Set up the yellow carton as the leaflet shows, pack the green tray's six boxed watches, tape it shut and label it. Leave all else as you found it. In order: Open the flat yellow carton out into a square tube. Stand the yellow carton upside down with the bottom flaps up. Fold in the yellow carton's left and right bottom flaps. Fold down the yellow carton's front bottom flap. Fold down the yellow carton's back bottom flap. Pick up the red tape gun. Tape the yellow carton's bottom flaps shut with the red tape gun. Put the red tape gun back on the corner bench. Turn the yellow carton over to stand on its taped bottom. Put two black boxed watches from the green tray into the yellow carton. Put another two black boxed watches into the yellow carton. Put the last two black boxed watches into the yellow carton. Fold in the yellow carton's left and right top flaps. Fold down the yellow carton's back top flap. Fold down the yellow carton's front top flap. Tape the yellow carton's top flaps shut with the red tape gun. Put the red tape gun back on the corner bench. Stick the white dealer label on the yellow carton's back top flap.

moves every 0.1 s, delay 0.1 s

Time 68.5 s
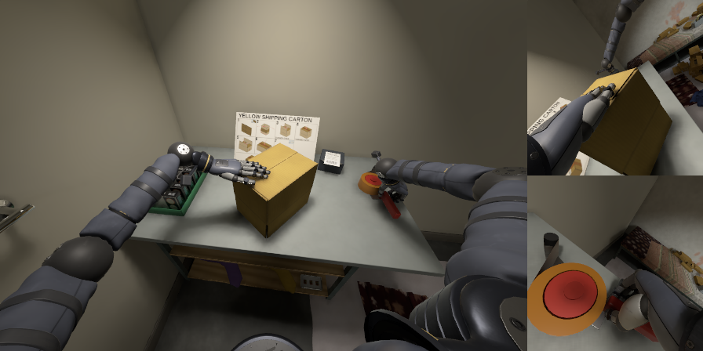C542 R638645384500599514600500501016t516529624i520560625m504560625r487559621l472557609e616558306 L483609360534594503407534489030t555396574i527356597m505346601r482355597l460375583e415584288 E481541

Rt502535484i500480492r501496499 Lm501507508
hold
Lm501508508r499502502
Lm500508508r499503503
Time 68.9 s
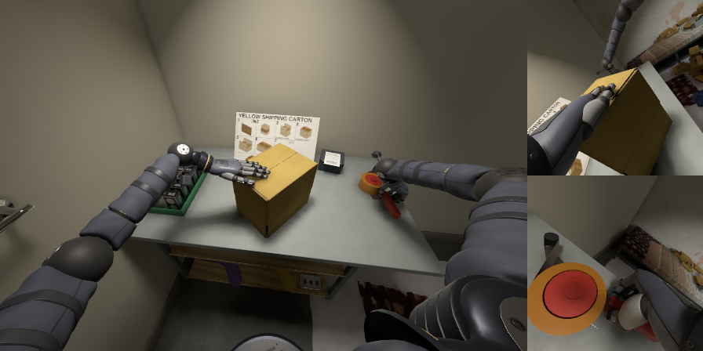C542 R639645383500599514600500501016t517529624i522560626m504560625r488559622l472557609e616558306 L483609360534594503407534489030t555396574i527357597m505346601r482355598l460375583e415584288 E481541

R499498501499500500500
R498489502493500500500 Lm500509509
R495479502487500499500 Lr499504503
R492474502484500500500t500536484l501500500
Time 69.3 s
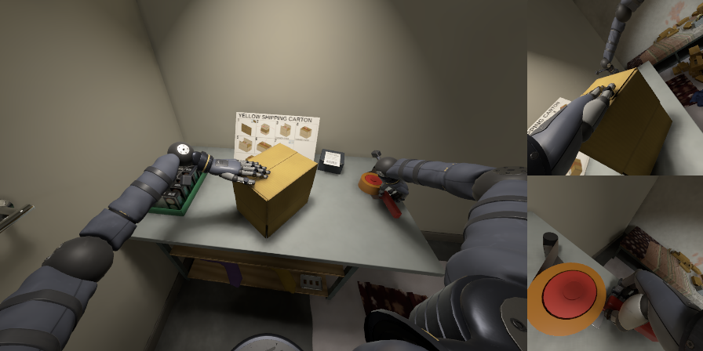C542 R638643383500599510600500501016t517529624i522560625m504559625r488559622l472557608e615558307 L483609360534594503407534489030t555396574i527357597m505346602r482355597l460375584e415584288 E481541

R490472501483500500500
R490473500483500500500 Lm500509509
R489475500484500500500 Lr500502503
R488477501484500500500
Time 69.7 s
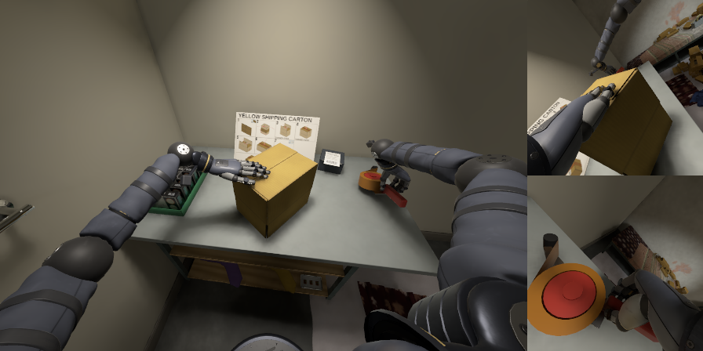C542 R635632383500599486600500501016t517529624i522560626m504559625r488558622l473557608e609555313 L483609360534594503407534489030t555396574i527357597m504346602r482355597l460375583e415584288 E481541

R488476502484500500500
R490471502487500500500 Lr500504505
R492468499492501501500
R486481487497510504500
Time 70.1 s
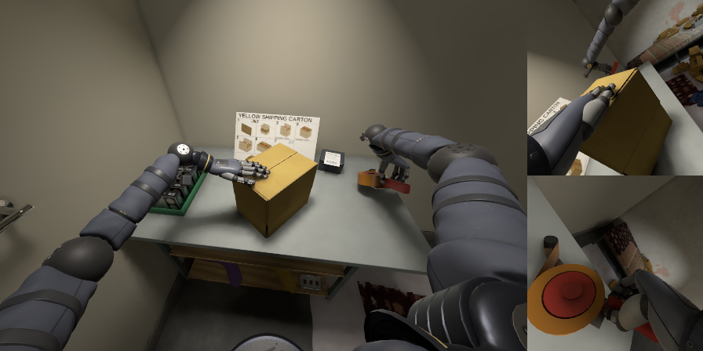C542 R630621382500593464600500501016t517529624i522560626m504559625r488558621l473557608e600554321 L483609360534594503407534489030t555396574i527357597m505346601r483355597l460375583e415584288 E481541

R477498474501520507500
R472506469503525508500
R470505471503526508500
R469503475502526509500
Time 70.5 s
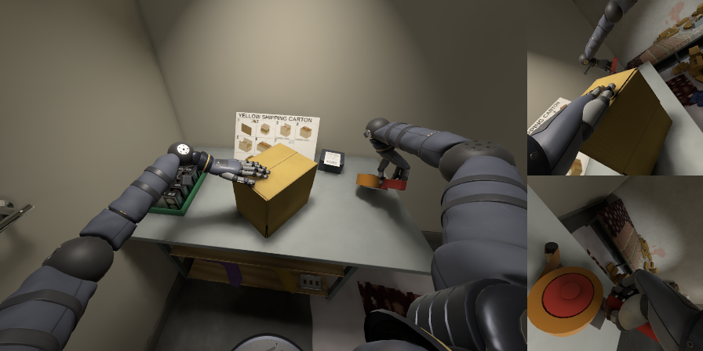C542 R621618373485592465597508478016t517529624i522560626m504559625r488558621l473557608e605551317 L483609360534594503407534489030t555396574i527357597m505346602r482355598l460375583e415584288 E481541

R469501479502526509500t499535484m501490495l499500500 Li500501501m500509509
R469498484502526509500
R469495487501526509500
R468492492500527509500
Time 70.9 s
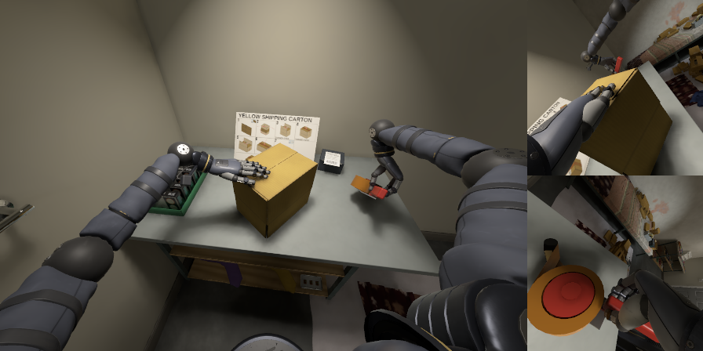C542 R607618365463590478581520445016t517529624i523560626m505559625r488558622l473557609e611552311 L483609360534594503407534489029t555396574i527357597m504347602r482355598l460375583e415584288 E481541

R468490496500527509500e505496494
R467487501499526509500e503496497
R467485505499526509500
R468482510499526509500
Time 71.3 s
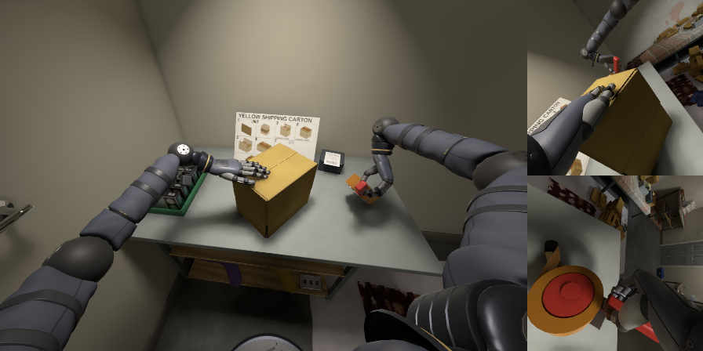C542 R593614363447585495552527419016t517529624i523560626m505559624r488558621l473557609e613551309 L483609360534594503407534489030t555396574i527357597m504347602r482355598l460375583e415584288 E481541

R469479514498526509500 Lm500510510
R469476519498526510500
R468474522498525510500t498535484i497479491m500490496 Lr500503503
R469472525499525511500
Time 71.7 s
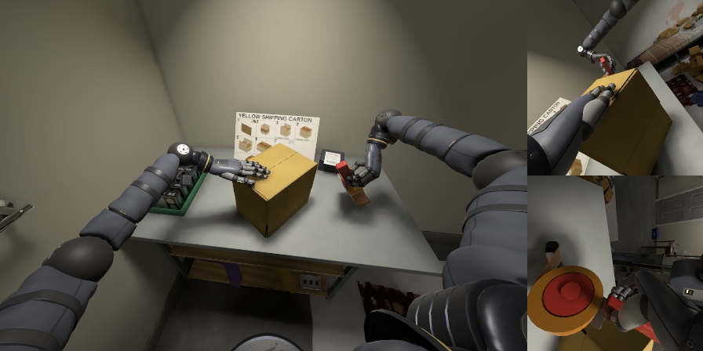C542 R579605369438577514514529405016t517529624i523560626m505559624r488558621l473557609e613551309 L483609360534594503407534489030t555396574i527357597m504347602r482355598l460375583e415584288 E481541

R470470528499524512500
R471468531500524513500
R471466534501523514500
R473465535503521516500t496535485
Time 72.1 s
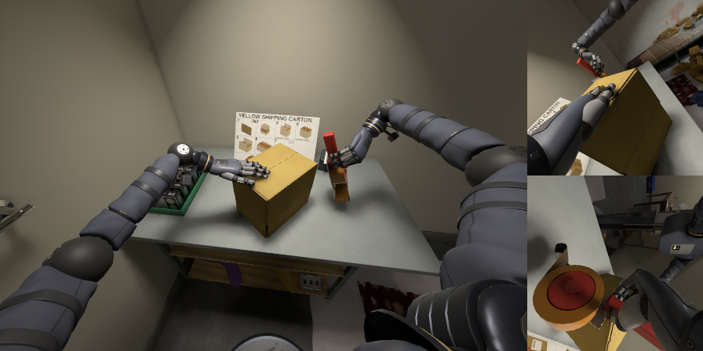C542 R566592382434566536475526407016t517530624i518561626m505559624r488556621l473557609e611550312 L483609360534594503407534489030t555396574i527357597m505346602r482355598l460375583e415584288 E481541

R475466536505520517500
R477467535508518518500e499498501
R479468535511515519500
R481470533514511520500
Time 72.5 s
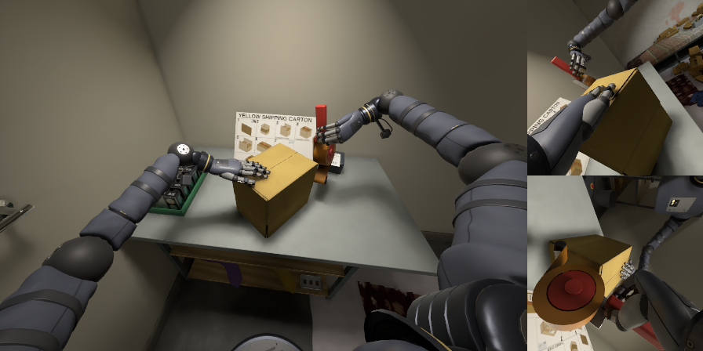C542 R555577397434547559444521420016t517530624i518561626m505559624r488557621l473557609e609550313 L483609360534594503407534489030t555396574i527357597m505346602r482355598l460375583e415584288 E481541

R484475529516508518500 Lm499510510
R491484518511505511500
R498494506505502504500t495535484 Lm499510511r499503503
hold
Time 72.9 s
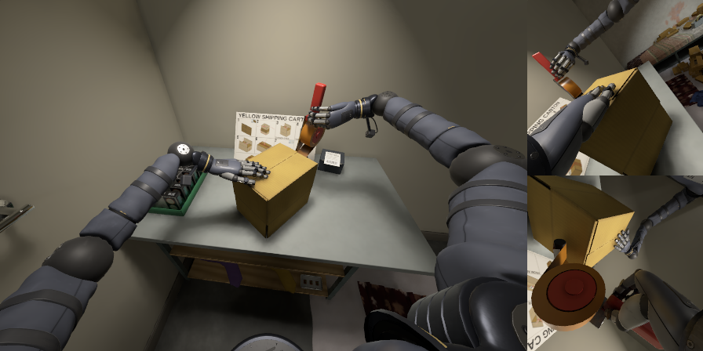C542 R549566409434519573430518432016t516530624i518561626m505559625r488557621l473557609e607552315 L483609360534594503407534489030t555396574i527357597m504346602r482355598l460375583e415584288 E481541

hold
Li500501502m500509509
hold
R497500499498501503500
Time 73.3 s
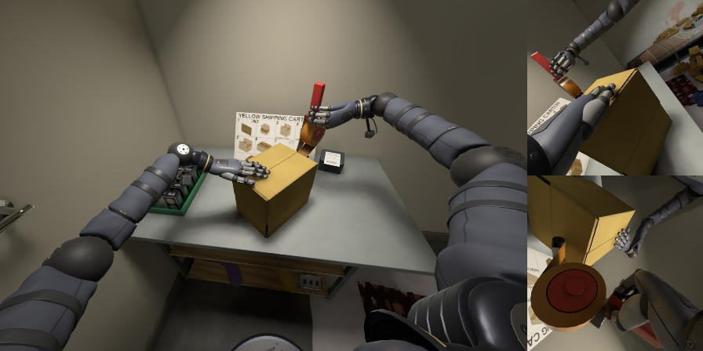C542 R549566409434518573429519432016t516530624i518561626m505559625r488557621l473557609e608552315 L483609360534594503407534489030t555396574i527357597m504346602r482355597l460375583e415584288 E481541

R493500496493503508500 Li500500501m500510510r500503503
R490500494490504511500 Li500501501
R489500493489504512500 Li500501501
R489500493488504513500 Li500501502r500503504
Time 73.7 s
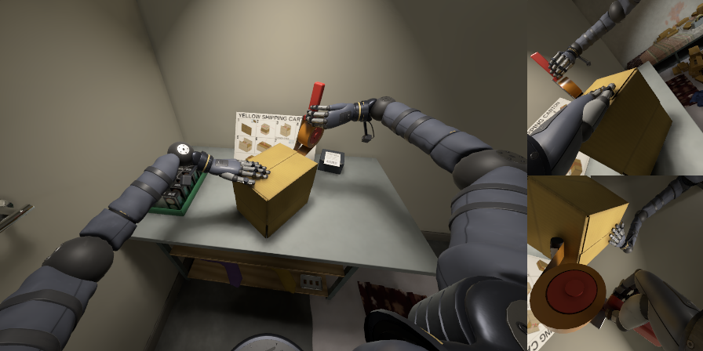C542 R546566408435518574425506434016t515530624i518561626m505560625r488558622l473557609e609554313 L483609360534594503407534489030t555396574i527356597m504346602r482355597l460375583e415584288 E481541

R489501493488504513500 Lr500504505
R489499493489503512500i502483493m500490496r500494498 Li500500499r500503504
R491496494491502510500t504538484i502486494m500492496 Li500499498
R494494496494501508500t507540484i501490496m500493497 Li500500499
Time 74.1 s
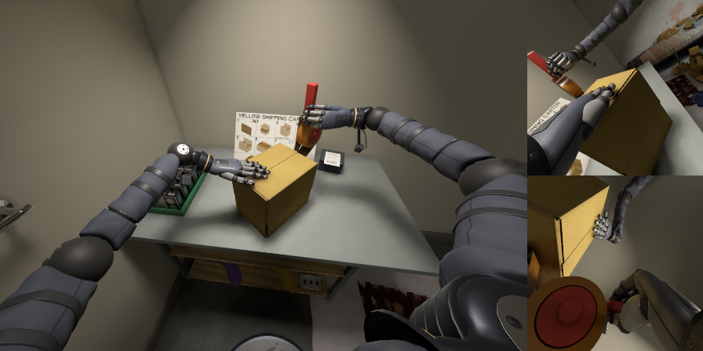C542 R542566405437519575423482439016t507525624i519554624m505558624r488561622l472563610e612557310 L483609360534594503407534489030t555396574i527357597m505347602r482355598l460375583e415584288 E481541

R497492498t510541484i499495497m500494497l499493499 Li500501501
R498493499498500502500t512541484i499497498 Li500501501m499510510
R498495499t513541484l497492498 Li500500501
Rt514541484m500494498 Li500500501
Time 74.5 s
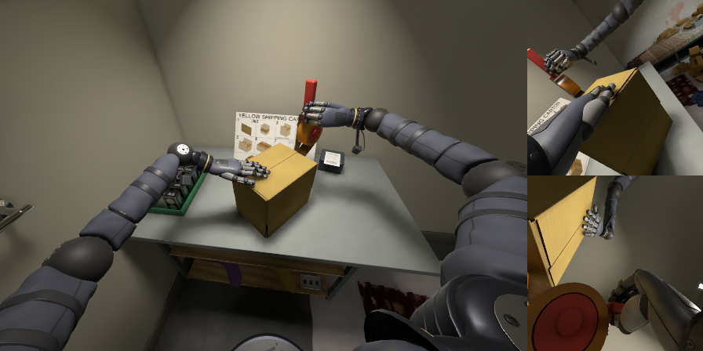C542 R541563404437518575423475442016t505524624i521552623m504557624r488562623l473565610e613557309 L483609360534594503407534489030t555396574i527357596m505347602r483355598l460375583e415584288 E481541

R498499499499499502500t515542484
Rl497492499 Li500501500r500503503
Rt516542483i500496499r500492497l496492499 Li500502502
R497495499t517542483 Li500501501
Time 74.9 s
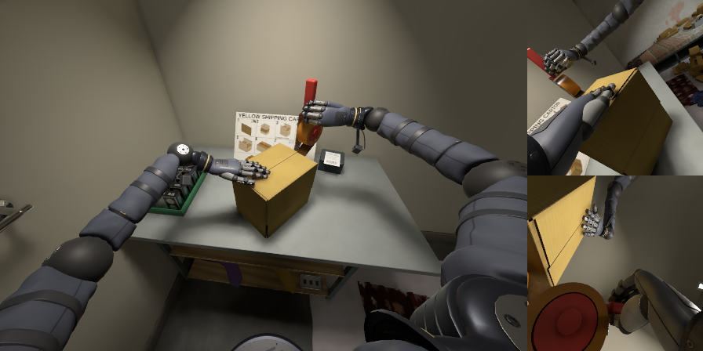C542 R541563404437518575423475441016t506524624i521552623m504558625r488562623l473565610e613557309 L483609360534594503407534489030t555396574i527356597m505347602r483355598l460375583e414584287 E481541

R497488499 Li500501500
R497482499497499503500t518543483l496491499
R498480498t518543482l495491499 Lr499503503
R497483497500499501500t519543482i499497499m500495497 Li500501501m499511509
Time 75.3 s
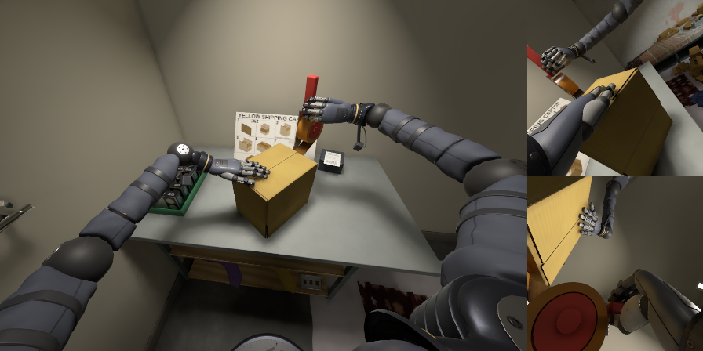C542 R541559405437518575423475442017t507524624i521552623m504557625r487562623l473565610e613556309 L483609360534594503407534489029t555396574i527357596m505347602r483355598l460375584e414584287 E481541

R494487495504498496500t520543482l494490498
R492492493507498492500 Li500500501
R491494491509497490500l493491498 Li500501501m499509509
R491496490510497489500t518544481i500496498l493493499 Li500501502m499508508
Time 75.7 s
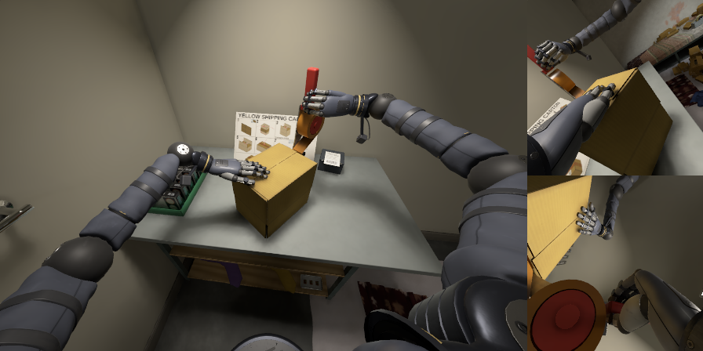C542 R540554403437518576422485439017t510523625i520553624m504557624r487561622l473562610e613553309 L483609360534594503407534489029t555396574i527357596m505347601r482356598l460375583e414584287 E481541

R491496490510497488500i500495498m500495498e502490497 Li500501501
R489497488510497488500i500494497l493496499 Li500500501m499508509
R485497485511497488500t514542482i500492497l493497499
R483498483511498488500
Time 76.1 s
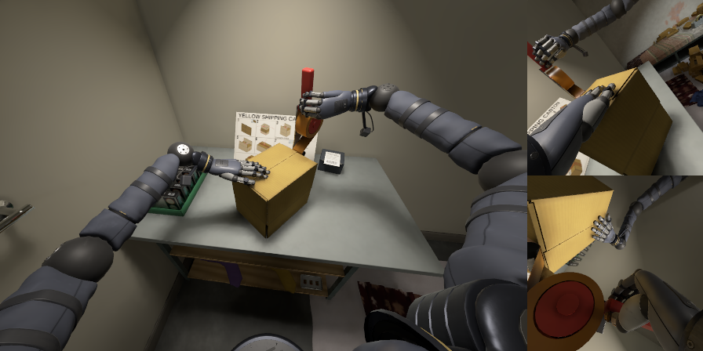C542 R537553399438517577424511436017t515525625i521556624m504558625r487559622l472560610e614550307 L483609360534594503407534489030t555396574i527356596m504347601r482355597l460375583e414584287 E481541

R483497482511498488500i499490496m500493497 Li500500501m499511511
R483498482510498488500l497497499 Li500501501
R482500481510498488500l498497499 Li499502502
R481502481509498489500t510540482i499488496l499496499 Li500501501m499511512
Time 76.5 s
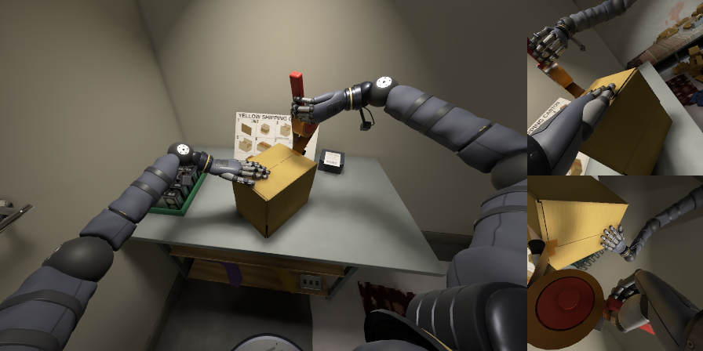C542 R531552393440515578430536439017t517527625i522558625m503559625r487559622l469559610e616547305 L483609360534594503407534489030t555396574i527356597m504346601r482355597l460375583e415584288 E481541

R481504482509498490500i499487495l500495499
R480506482507499492500 Li500500499m499510511r500502503
R480508483503500496500 Lm499510510
R480510483t509539482i498488495l501496499 Li500500498m499509509
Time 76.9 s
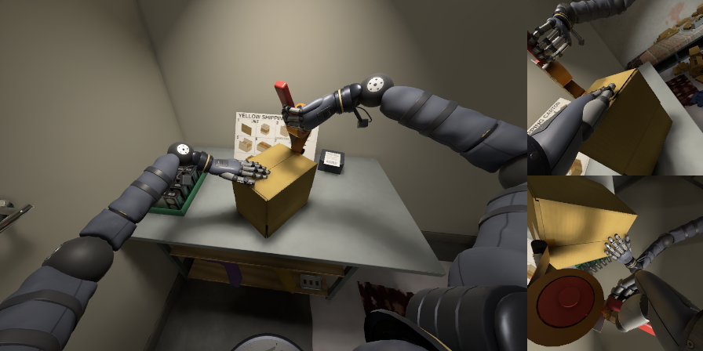C542 R523553385440514579438555444016t517527625i522558625m503559625r487559622l469559610e617546304 L483609360534594503407534489029t555396574i526357598m504347603r482356598l460375583e415584288 E481541

R480513485496500503500 Li500500498r500501502
R479513484i498489496l503494498 Li501500498m500509509
R477513482498499500500e497495503 Li501500497r500501501
R476512480501499497500i499492497m501493497l503491498 Lm500509509r501500500
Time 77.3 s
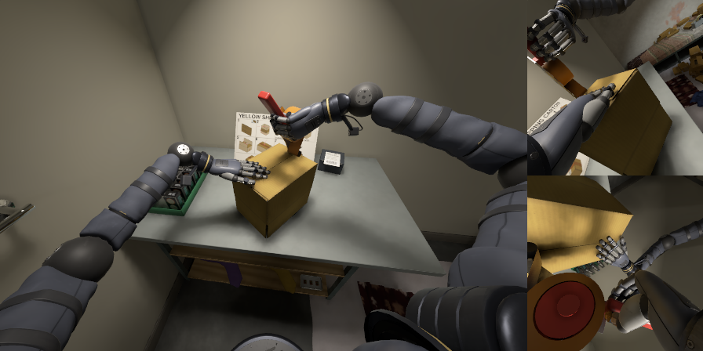C542 R514556378441513579438555444017t513525625i521556624m503558625r487560622l470562610e617546305 L483609360534594503407534489029t555396574i526357598m504347602r482355598l460375583e415584288 E481541

R476512479502499496500i500493497 Li501502500
R482510483501499497500 L499502501i501500498m500509509
R491507492l503490497 L500491501i500499498
L500481501499500504500i500501501m501510509r500502501
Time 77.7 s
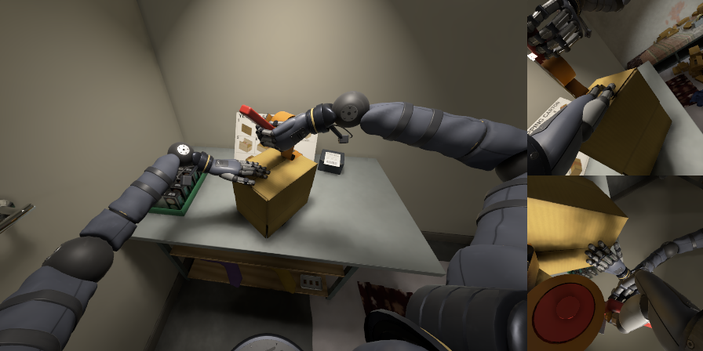C542 R505559369440512579442562447017t513525625i521555624m504558625r487561622l470562610e615542307 L483609360533594503407534488029t555396574i527357596m504346602r482355597l460375584e415584288 E481541

Rt513541482i499493498 L500475501i499500502r500500499
Rl503491497 L494478505m501498498
Rl504491497 L484488512500498501500i499501503m500492493r500499499
L476496517500497502500i500500501m500492492
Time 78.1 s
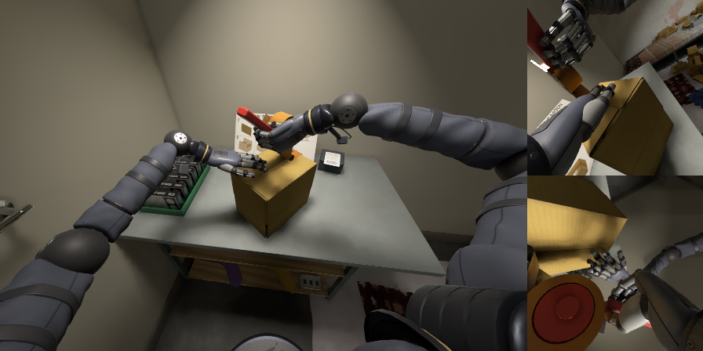C542 R504559368440512579443562447017t513525625i521555625m504558625r487561622l471562610e614542307 L482600361530595503405531488025t555396574i527357596m505355610r483356598l460375583e414579290 E481541

Rl503492498 L474499518500497502500i500499500m500495495
Rt514541482 L474498518500497501500
Rl503493498 L475498518501497501500m500499499
L480498514i500500499
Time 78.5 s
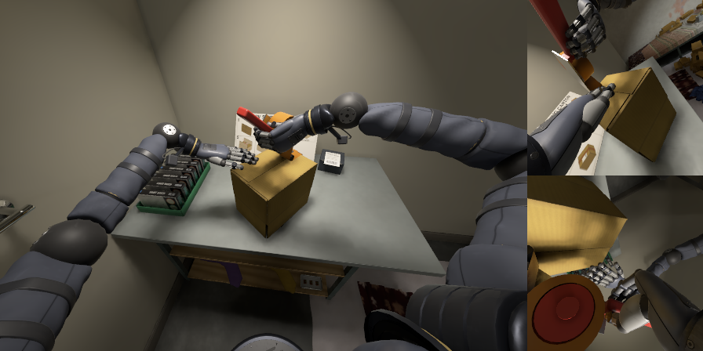C542 R504559368440513579443562447017t513525625i521556625m504558625r487561622l471563610e614542307 L472599368529596504406529484030t555396574i527356597m505347602r483355598l460375583e415574291 E481541

L490499507500499501500i500499499
Li500500499
Li500501500
Ri499494497l503493498 Li500501501
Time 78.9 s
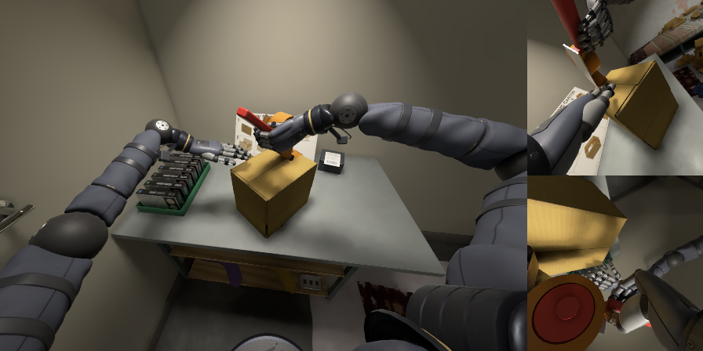C542 R504559368440513579443562447017t513525625i521556625m504559625r487561622l472563610e614542307 L466598371528596505406528483030t555396574i527355596m505347602r483355598l460375584e416572293 E481541

L500501501
L500503501
Rt515541482 L499513501
L498522500
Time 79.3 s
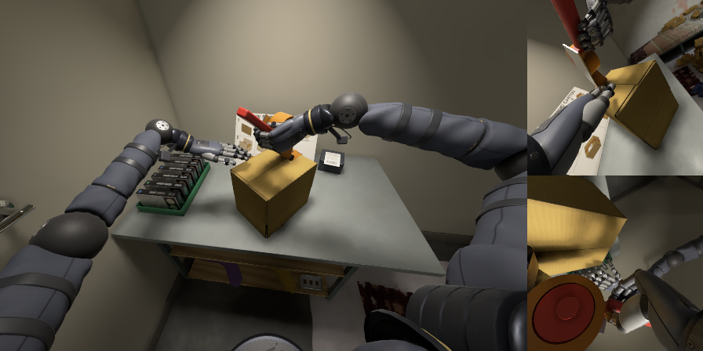C542 R504559368440513579443562447017t513525625i521556624m504559625r487561622l472563610e614542307 L466599372527596505406528483030t555396574i527356597m505347602r483355598l460375583e416572293 E481541

Ri500494498l502494498 L499522500
L500515501
L500511501
R500505500498501501500 L500510501e499501499
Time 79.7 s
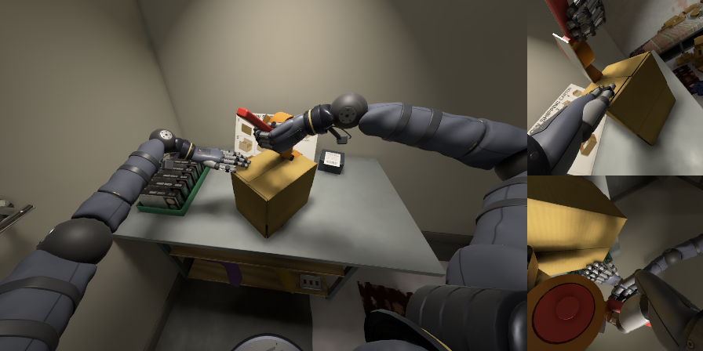C542 R504559368440513579443562447017t514525625i521556624m504559625r487561622l472564609e614542307 L466606372527596505406528483029t555396574i527356597m505347602r483355598l460375583e417575292 E481541

R492509492500501498500i499494498
R483513483503500495500
R478515478505500494500r501492497
R477515477505500494500l502494498 L500503500i500501501m499503503
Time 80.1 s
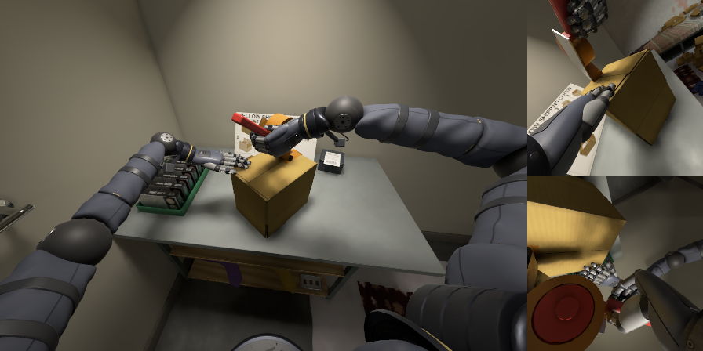C542 R501561365441512580445567449017t514525625i521556624m504559625r487562622l472564609e613540308 L466608372528596505406529483031t555396574i527356596m505345600r483355597l460375583e416575292 E481541

R477515478505500494500
R477515479505500494500e479490516 Lm499503504
R477516479504500494500l501495499 Li500501501
R477516478504500494500t515541481 Lr499501502
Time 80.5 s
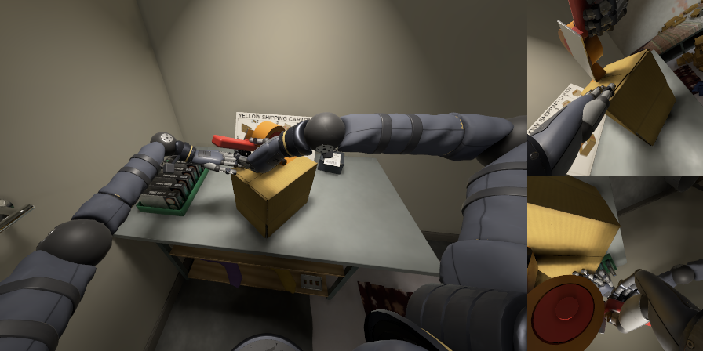C542 R491566355442510581453577457017t514525625i521556625m504559625r487562622l473564609e605536314 L466608372529596505406529483031t555396574i527356596m504345600r483355597l460375583e416576292 E481541

R477515478505500495500 Li500502502m500504504
R477515479505500495500 Lm500503504
R477515479504500495500e463496519 Lm500504504r500503503
R477515479505500495500e460496518 Lm500504505r500504504
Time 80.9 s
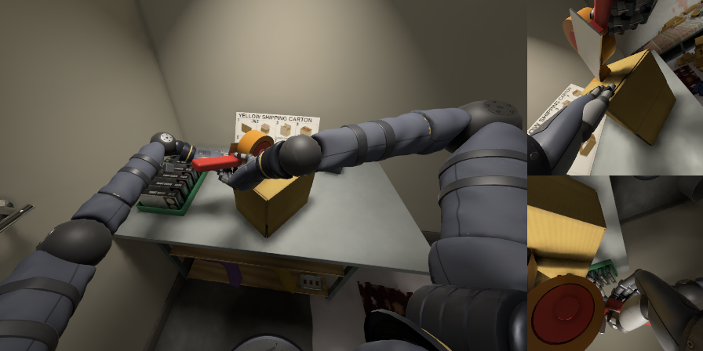C542 R481572346443508582462586465017t514526625i521556625m504559625r487562622l473565609e592534323 L466608372529596506406529483030t555396574i527357597m504345601r482355597l460375583e416576292 E481541

R478517479506500494500e456498517
R479520480506500493500e453500515 Lr500500499
R480521481507500492500e450501512 Lr500500499
R481523482509500491500e446502509 L500502500
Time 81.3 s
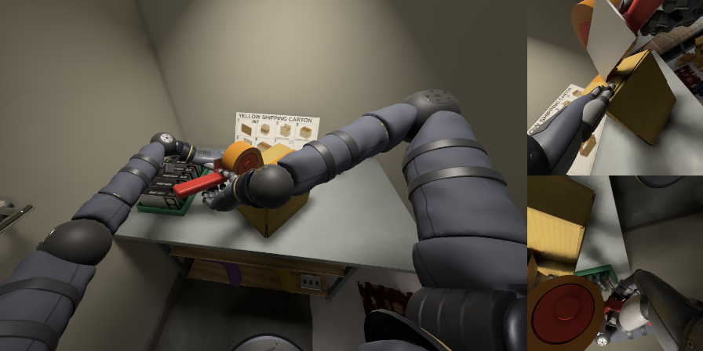C542 R472579337444506583473593475017t514526625i521556625m504559625r487562622l473565609e573532331 L466608372529596506406530483030t555396574i527357597m504346602r482356598l460375583e416576292 E481541

R483525484510500490500 L506491501499500503500r501501501
R484526485510500490500 L515481503499500505500r500500501
R486527486510500490500 L531481506498500508500i500499500m500502501r500499500
R488527488509500490500e452511496 L542488507498500509500i500499499m500498498
